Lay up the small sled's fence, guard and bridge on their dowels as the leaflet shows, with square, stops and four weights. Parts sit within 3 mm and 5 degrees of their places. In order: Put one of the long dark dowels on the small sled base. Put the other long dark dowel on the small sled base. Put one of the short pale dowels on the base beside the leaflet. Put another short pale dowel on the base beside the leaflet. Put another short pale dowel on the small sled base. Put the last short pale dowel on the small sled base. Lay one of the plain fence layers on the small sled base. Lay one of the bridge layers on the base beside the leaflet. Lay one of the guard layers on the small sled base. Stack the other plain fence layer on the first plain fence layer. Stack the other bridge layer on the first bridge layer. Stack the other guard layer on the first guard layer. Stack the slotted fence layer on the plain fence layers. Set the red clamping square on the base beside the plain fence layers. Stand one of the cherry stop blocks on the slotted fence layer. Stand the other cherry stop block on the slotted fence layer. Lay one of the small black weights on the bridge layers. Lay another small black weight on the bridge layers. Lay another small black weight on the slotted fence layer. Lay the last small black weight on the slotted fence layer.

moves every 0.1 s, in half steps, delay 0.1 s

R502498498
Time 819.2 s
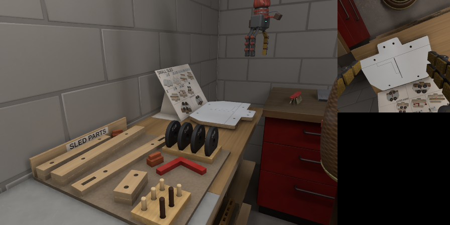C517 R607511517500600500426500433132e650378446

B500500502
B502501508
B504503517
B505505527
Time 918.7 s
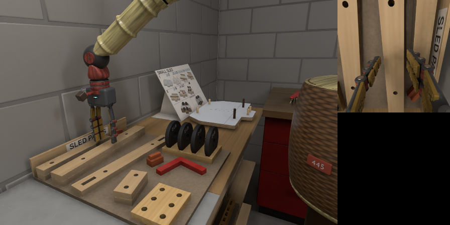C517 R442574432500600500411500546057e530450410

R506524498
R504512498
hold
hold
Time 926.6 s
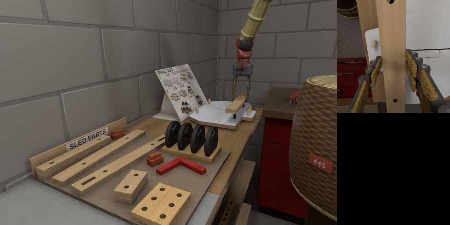C517 R595567535500600500412500548049e612418468

R500508498
R502506496
hold
hold
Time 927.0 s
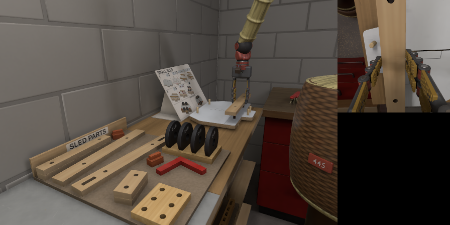C517 R595569535500600500412500548049e612420469

hold
R500496498
hold
hold
R500494496
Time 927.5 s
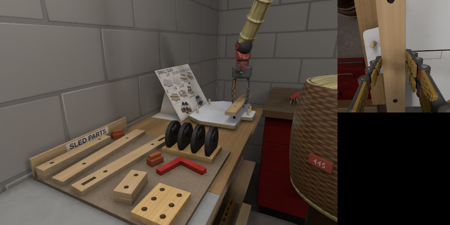C517 R595569535500600500412500548049e612420469

hold
hold
hold
R502508500
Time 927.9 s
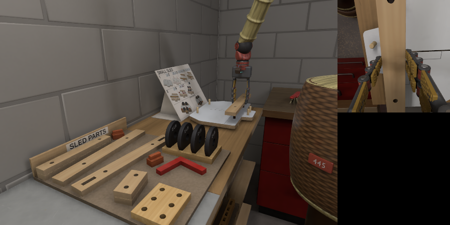C517 R595569534500600500412500548049e612420469

R502518500
R502528498
R500526498
R500528498
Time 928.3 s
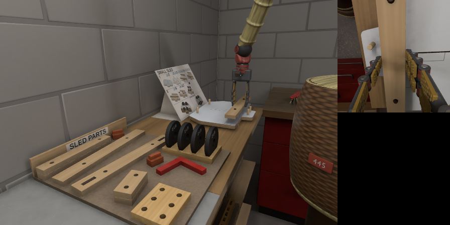C517 R595575535500600499412501548049e611424471

R500524498
R502524496
R502518498
R500510500
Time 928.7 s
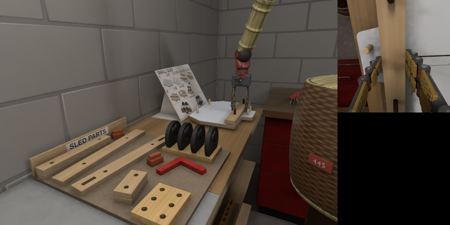C517 R595580535500600500413500548049e611428473

hold
hold
R502502498500500500515
hold
